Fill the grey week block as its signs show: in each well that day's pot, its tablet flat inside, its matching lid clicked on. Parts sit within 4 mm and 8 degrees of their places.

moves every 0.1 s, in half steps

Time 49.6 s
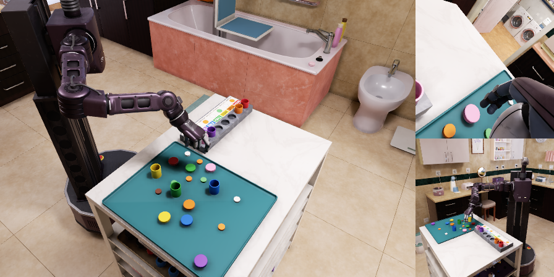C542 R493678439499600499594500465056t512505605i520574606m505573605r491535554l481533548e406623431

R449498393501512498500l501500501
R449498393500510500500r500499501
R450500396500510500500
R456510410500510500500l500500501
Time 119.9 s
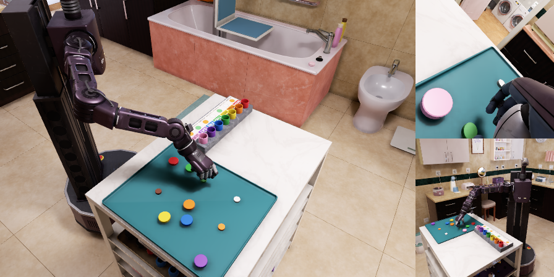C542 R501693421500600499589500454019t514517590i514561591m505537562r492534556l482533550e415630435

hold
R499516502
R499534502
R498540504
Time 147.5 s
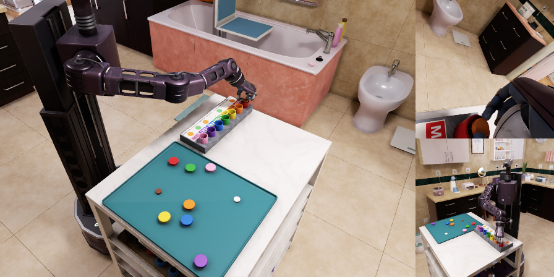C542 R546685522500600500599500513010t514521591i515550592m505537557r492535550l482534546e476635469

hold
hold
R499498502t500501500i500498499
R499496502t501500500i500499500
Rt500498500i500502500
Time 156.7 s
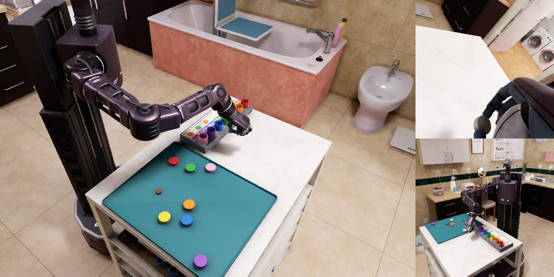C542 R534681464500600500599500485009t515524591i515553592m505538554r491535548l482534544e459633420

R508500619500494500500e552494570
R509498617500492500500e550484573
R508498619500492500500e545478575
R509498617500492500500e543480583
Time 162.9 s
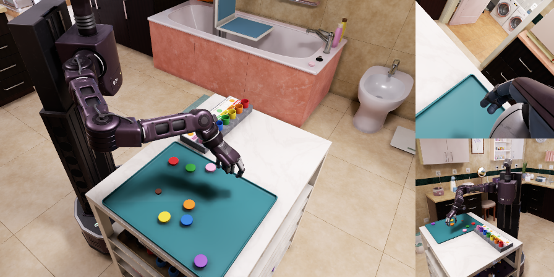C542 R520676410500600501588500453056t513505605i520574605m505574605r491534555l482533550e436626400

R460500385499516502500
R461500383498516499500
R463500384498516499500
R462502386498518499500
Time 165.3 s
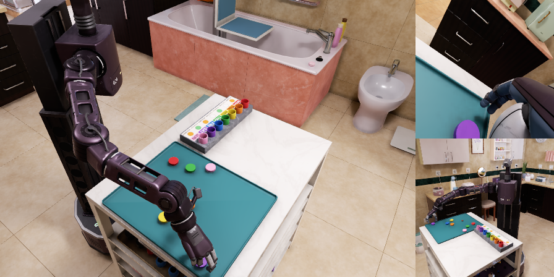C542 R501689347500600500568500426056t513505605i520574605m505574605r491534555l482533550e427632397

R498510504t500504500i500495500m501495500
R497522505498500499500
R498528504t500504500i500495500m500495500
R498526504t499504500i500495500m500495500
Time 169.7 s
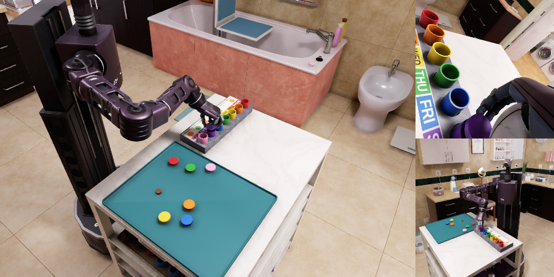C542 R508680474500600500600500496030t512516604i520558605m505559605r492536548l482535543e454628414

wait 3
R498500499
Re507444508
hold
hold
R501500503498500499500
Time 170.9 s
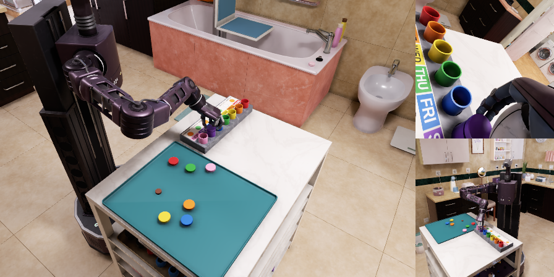C542 R508682474501600499600499496030t512516604i520558605m505559605r492536548l482535543e455627414

R494506503e503490504
R494500503
hold
hold
hold
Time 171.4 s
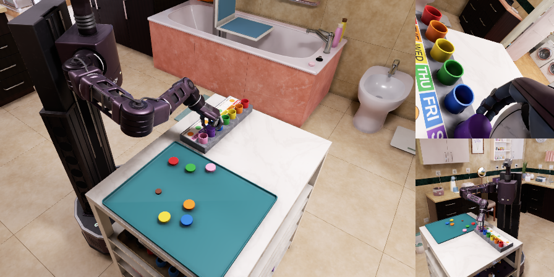C542 R508683474501600499600499496030t512516604i520558605m505559605r492536548l482535543e455626415

Rt500507499i500497499m500497499
R499498502t499500500i500499500m500499500e504490502
Rt500498500i500502500m500502500e502488501
Rt500496500i500504500m500504500
Rt501490500i500513500m500512500r500500501l500500501
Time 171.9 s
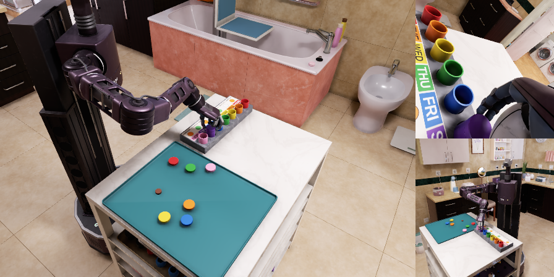C542 R508683474501600499600499496035t512513604i520561605m505562605r492536548l482535543e455624415

R499496502t500489500i500514500m500513500r500499504l501498502
R497482501t500494500i500510500m500509500r500499503l500499504e499482502
R496468495r500497503l500499503e495470497
R488472467500506500500r500498503
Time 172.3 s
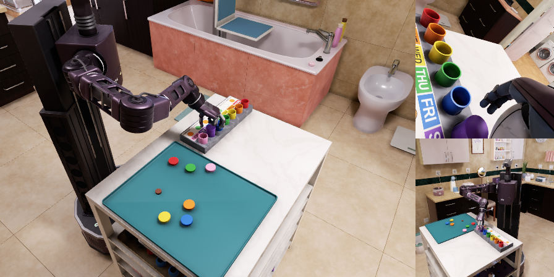C542 R508680474501600499600499496056t512504604i520574606m505574605r492534551l482533546e455621415

R480484434500510500500l500500501
R469496403500512500500l500500501
R465498390500514500500r500501502l501500503
R461498383500514500500
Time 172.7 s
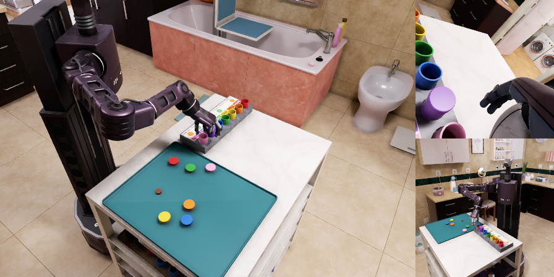C542 R503678457501600499599499489056t512504604i520574606m505574605r492533554l482533548e442621404

R460498385499514502500
R459498387499514502500l500500501
R457498388499516502500
R455498387500516500500
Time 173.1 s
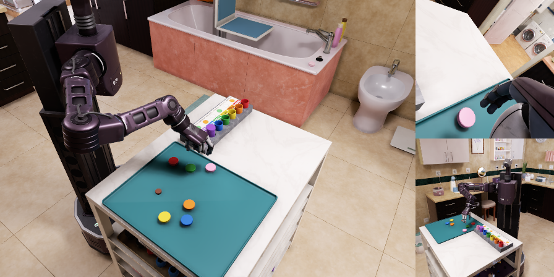C542 R495678434500600500598500479056t512504604i520574606m505574605r492534555l482533550e422623395

R454500388500516500500
R452500388498514499500
R450500388499514502500
R449498390499516502500
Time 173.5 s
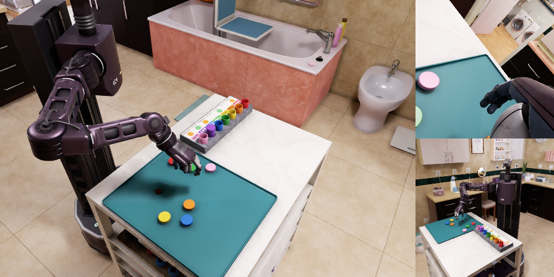C542 R486678412500600499595500469056t512504604i520574606m505574605r492534555l482533550e402625391

R448498392500516500500
R447506394500514500500
R448516396500514500500e438514511
R457534417499514502500
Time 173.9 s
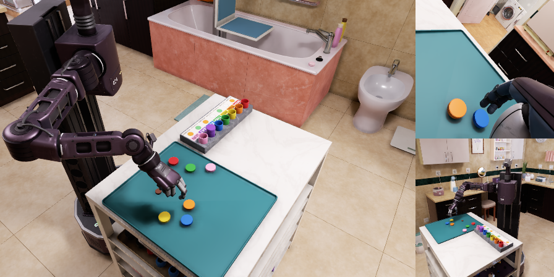C542 R476679390500600500592500460056t512504604i520574606m505574605r492534555l482533550e388627392

R469548441498512499500
R483550471498508499500
R494540490
R500522500499502502500
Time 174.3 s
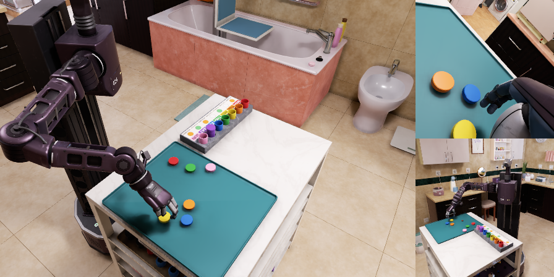C542 R472688382500600500589499455056t512504604i520574606m505574605r492534555l482533550e385628393

hold
hold
hold
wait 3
R503498504
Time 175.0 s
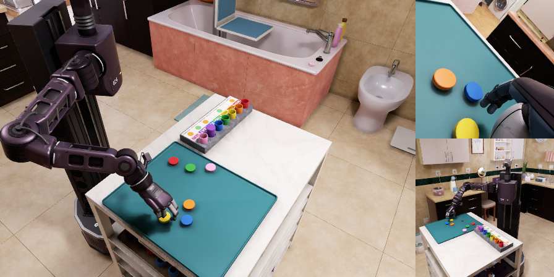C542 R472689382500600500589500454056t512504604i520574606m505574605r492534555l482533550e386628393

hold
hold
hold
R499512502t500505500i500496500m500495500
R499526502501500498500
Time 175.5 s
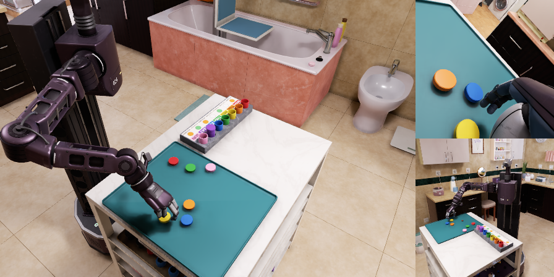C542 R472689382500600499589500454055t512505605i520573606m505573605r492534555l482533550e386628393

R500532500t500505500i500496500m500495500
R500528500t500504500i500496500m500495500
R501518503t500504500i500496500m500495500
R500512504t500504500i500495500m500495500
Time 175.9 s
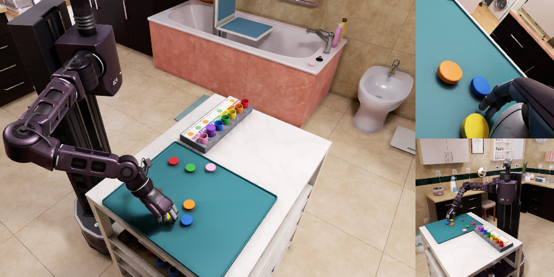C542 R472695382500600500589500454043t512511605i520568606m505566605r492534555l482533550e388628392

R501504503t500504500i500495500m500495500
Rt500504500i500495500m500495500
Rt500504500i500494500m500495500
Rt500504500i500494500m500495500
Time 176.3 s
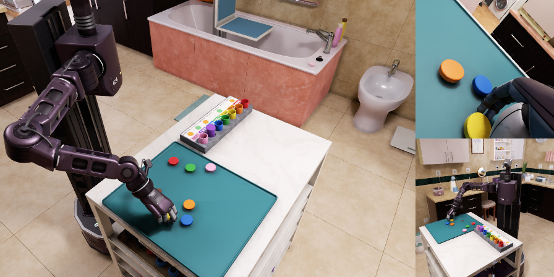C542 R472696382500600500589500454033t512515605i520561606m505561606r492534555l482533550e388628392

Rt500499500i500494500m500500499
R501496503t500503499i500498499m500498499
R501484503t501509499i500497499m500496499r500500499l500500499
R501466503t501513498i499497499m500495499r500500497l500500498
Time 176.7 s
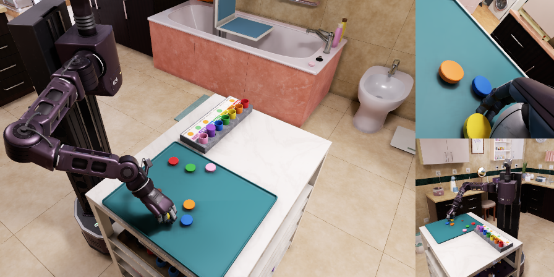C542 R472695382500600500589500454032t512514604i520559605m505559605r492534555l482533550e388628392

R503442511500496500500t501511498i499496499
R510424523500494500500t501511498i499495499m500494498l501500498
R523422548500492500500r500500498l501500498
R535430572499490502500r500500498
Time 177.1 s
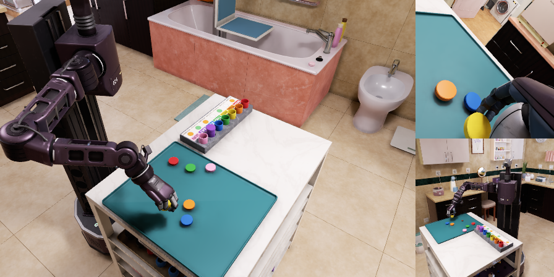C542 R474682386501600500590499457030t513516604i520559605m505559605r492533552l483533547e386627392

R545450591499490502500
R550470600500490500500t501512498i499494499r500500498l500500498
R551488605500490500500t501513498i499493499m500493498r500500498
R551496605500490500500t501514497l500500498
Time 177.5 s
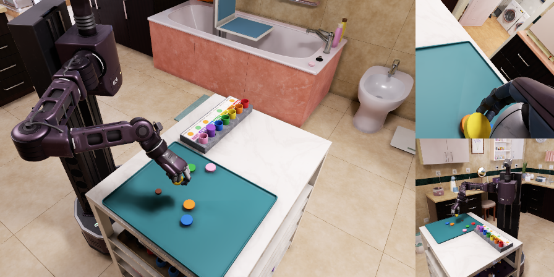C542 R483675405500600500593500463030t513516604i520559606m505559605r492533550l482533545e397625391

R552498608500490500500i499493498r499501498
R552500608502490501500l500501499
R552500608502488501500l500501499
R552500608500488500500
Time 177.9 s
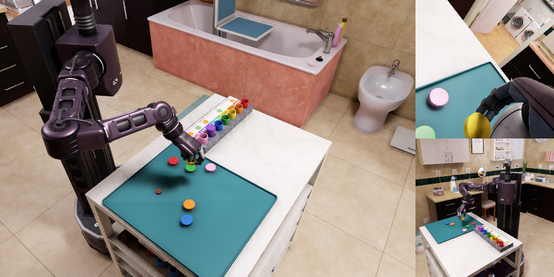C542 R493675425500600500595500470030t513516604i520559605m505559605r491534548l482534544e415625393

R551498607501490498500
R551498607501490498500
R552500608500490500500
R553500606500490500500m500492498r500501499l500501499
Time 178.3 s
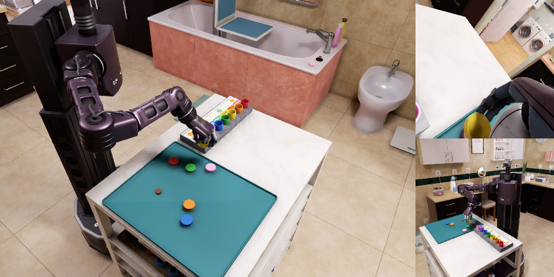C542 R503675446500600500597500477030t513516604i520559605m505559605r491534548l482534544e435625400

R551498607500490500500
R551498607501490498500
R550500604501490498500
R551500605501490498500
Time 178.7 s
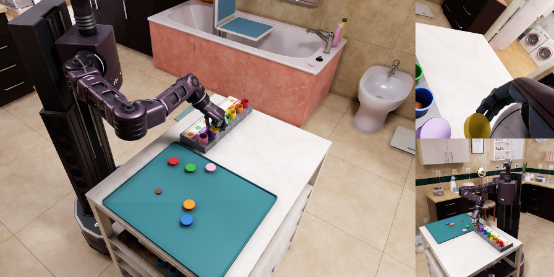C542 R513675467500600500599500483030t513516604i520559605m505559605r492535547l482535543e453625413

R549498606500490500500
R549498606500490500500
R551498607500490500500
R550500604501490498500
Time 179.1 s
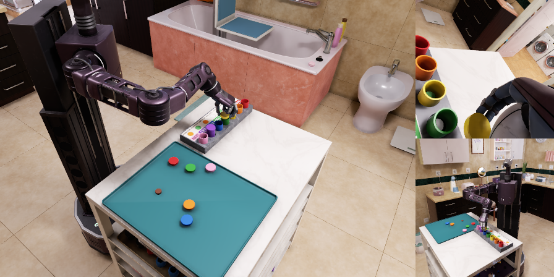C542 R523675487499600500599501490030t513516604i520559605m505559605r492535547l482535543e467626430

R543506592499490497500
R534514574499492497500
R519522546501494498500
R509526522
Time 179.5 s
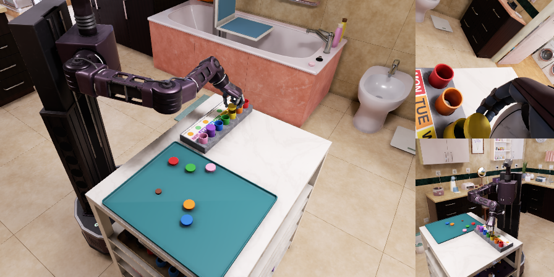C542 R530678502500600500600500495030t513516604i520559605m505559605r492535547l482535543e473628444

R501518507
R499508502
hold
hold
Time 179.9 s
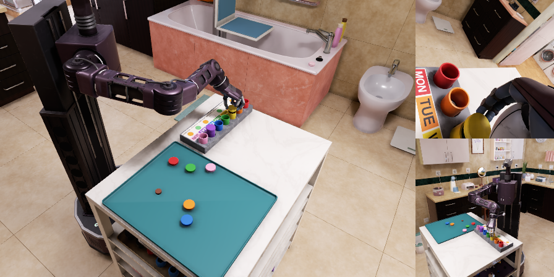C542 R530680503500600500600500496030t513516604i520559605m505559605r492535547l482535543e473629444

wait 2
R497498501
R496498500
Rt500514498i500494499m500492497r500501500
hold
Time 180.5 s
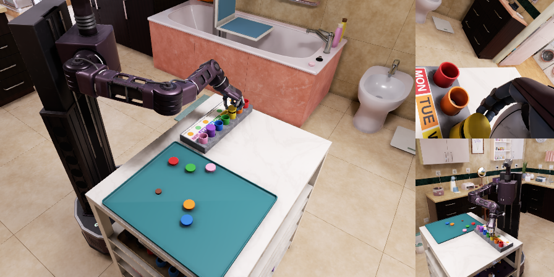C542 R530680503500600501600500496030t513516604i520559605m505558605r492535547l482535543e473629444

hold
hold
R498500504493500501500
R498504504488500501500e508484520
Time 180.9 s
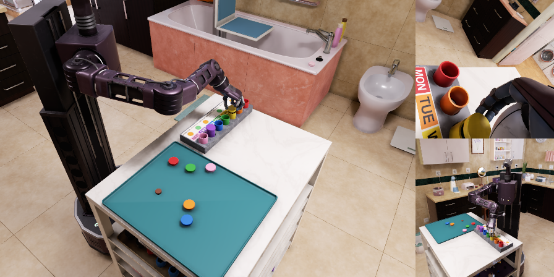C542 R530680503500600498600500496030t512515605i521558605m505558605r492536547l482535543e473629444

R500510504
R499516502496500500500e505490512
R497514501
hold
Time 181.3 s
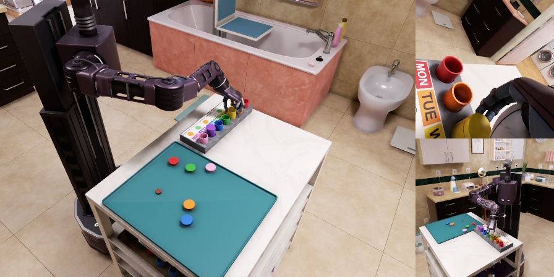C542 R530683503500600495600500496030t512515605i521558605m505558605r492536547l482535543e474627447

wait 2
Rt502515497
R499500502t501511498i499496499m500494498
Rt500504500i500499500m500498500
R499498502t500499500i500501500m500501500e500488500
Rt500497500i500503500m500503500
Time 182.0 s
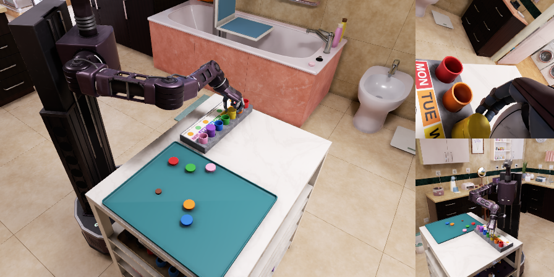C542 R530682503500600495600500496033t512514605i521559605m505560605r492536547l482535543e474626447

Rt500495500i500505500m500505500
Rt500487500i500515500m500515500r500500503l500499503
R499496502t500491500i500513500m500513500r500499503
R498480504t500496500i499508500r500498506l501498505
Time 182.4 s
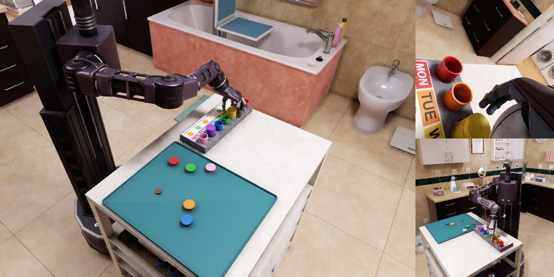C542 R530682503500600495600500496056t512504605i521573606m506573606r492535550l481534545e474626447

R496466498m500502500r500499503l500500503e498454499
R487460473501504498500l500500502e490442477
R478464442501508498500r500500502l500500501e477450448
R467480411502510501500
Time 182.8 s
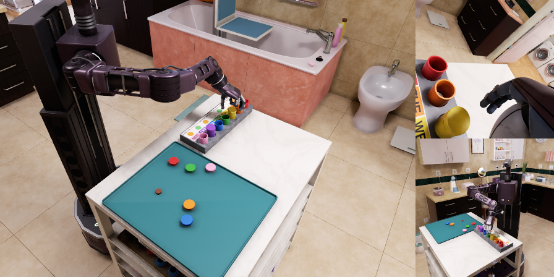C542 R528675495501600496600499493056t512504605i520574606m506574606r492534553l482534548e472617442

R463490393502510501500l500500501
R460498385502510501500r500500502
R459498384500512500500
R459500384500512500500l501499501
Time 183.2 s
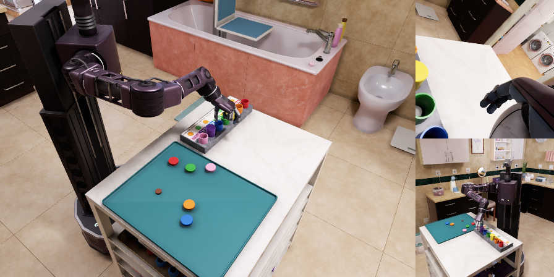C542 R520675473500600497599499485056t512504605i520574606m506574606r492534555l481534549e462616424

R458500386502512501500
R459500387502512501500
R460502385502512501500
R461512388501512498500
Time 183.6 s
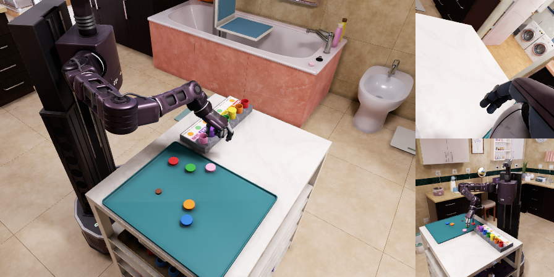C542 R513676450500600499597500477056t512504605i520574606m506574606r492534555l482533550e447617408

R462528395501510498500
R470548419500510500500
R479560444502508501500
R491556473500506500500
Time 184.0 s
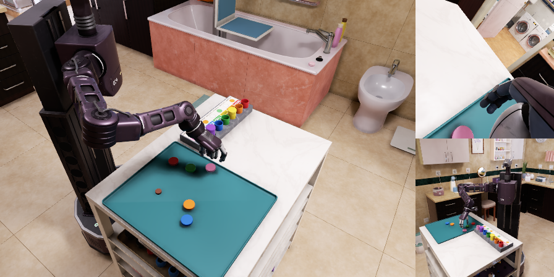C542 R508685435500600500596500472056t512504605i520574606m506574606r492534555l482533550e435622400

R496542491500504500500
R499522502
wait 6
R501498503
hold
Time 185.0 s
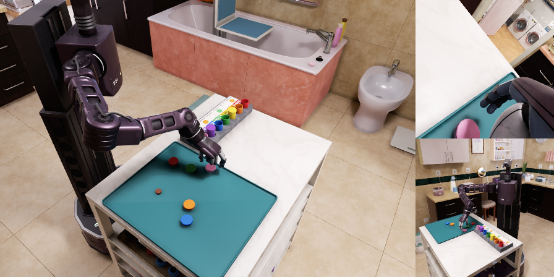C542 R508689434500600500595500470056t512504605i520574606m506574606r492534555l482533550e435625400

hold
hold
R499512502t501502500i500496500m500495500
R497524501
R497530501m500495500
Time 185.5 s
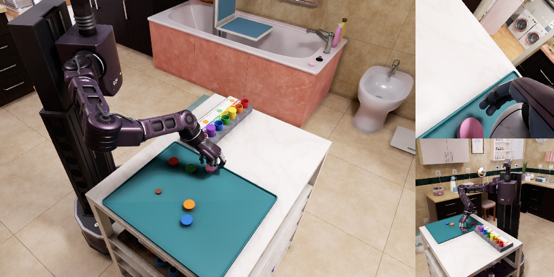C542 R508692434500600500595500470051t513506605i520570606m506570606r492534555l482533550e435626400

R497526501t500503500i500496500m500495500
R499518502i500496500m500494500
R499510502i500496500m500494500
R499504502t500503500i500495500m500494500
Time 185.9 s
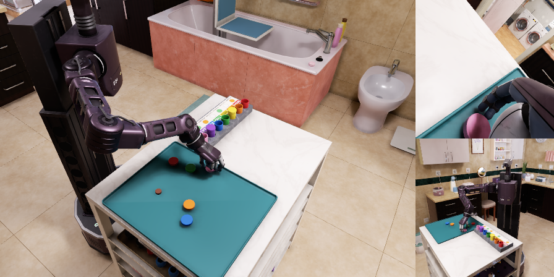C542 R508696434500600500595500470043t513508605i520566606m506563606r492534555l482533550e436627400

Ri500495500m500494500
R499500502t500504500i500494500m500494500
Rt500504500i500494500m500494500
Rt500505500i500494500m500494500
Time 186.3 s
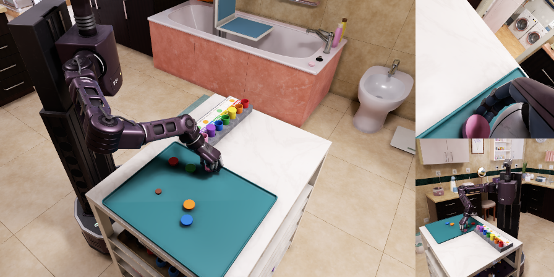C542 R508696434500600500595500470033t513511605i520559606m506557606r492534555l482533550e436628400

R499496502t500500499i500494499m500499499
R499482502i500494500
R498462504500498500500t500506499i500498499m500496498
R497438510500492500500t501513499i500497499m500493498r500500498l500500499
